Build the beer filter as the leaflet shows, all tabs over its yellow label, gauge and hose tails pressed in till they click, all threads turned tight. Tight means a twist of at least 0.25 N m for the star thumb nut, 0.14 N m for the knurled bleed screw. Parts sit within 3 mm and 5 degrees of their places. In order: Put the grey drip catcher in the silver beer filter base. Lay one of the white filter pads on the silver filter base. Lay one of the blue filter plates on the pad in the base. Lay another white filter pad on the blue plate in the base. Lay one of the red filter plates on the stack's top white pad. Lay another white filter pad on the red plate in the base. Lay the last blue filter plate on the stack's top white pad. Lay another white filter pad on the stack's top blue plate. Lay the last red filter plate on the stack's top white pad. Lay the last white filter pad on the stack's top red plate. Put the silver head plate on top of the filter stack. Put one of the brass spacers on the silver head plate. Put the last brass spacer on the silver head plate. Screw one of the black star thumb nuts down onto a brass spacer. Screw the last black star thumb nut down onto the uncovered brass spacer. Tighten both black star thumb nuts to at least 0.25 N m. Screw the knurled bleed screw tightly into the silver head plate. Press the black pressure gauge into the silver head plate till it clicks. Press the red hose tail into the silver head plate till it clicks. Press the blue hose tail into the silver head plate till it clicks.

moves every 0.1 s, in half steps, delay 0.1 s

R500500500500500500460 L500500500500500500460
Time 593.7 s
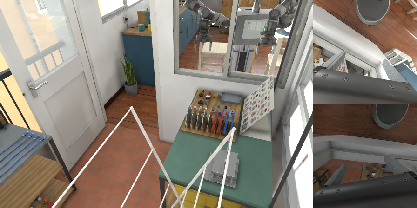C537 R586695688500600500600500498110e566611745 L703696658500600500600500498110e752594693

R504500501500502497460 L500500500500508500460
R511502498499502494460e502498501 L502500501500520500460
R521506495498504489460e498502503 L502500501500528500460
R532510493498508482463 L502500501500530500460
R546514491497512473500 L503498507498522499471
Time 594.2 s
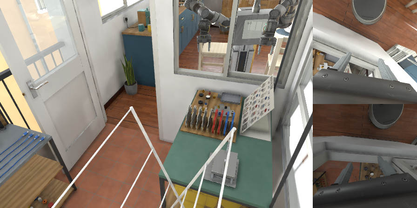C537 R589696687506600499600494495066e566611745 L703696658500600500598500483071e751594693

R554516486496514468500 L505498513496510499500
R556516486497516466500 L513496531488502499500
R558516487497516466500 L522492549482498497500
R560514488495514465500 L533490567479498495500e524466539
R560514488495514465500 L544490577477498494500e527468538
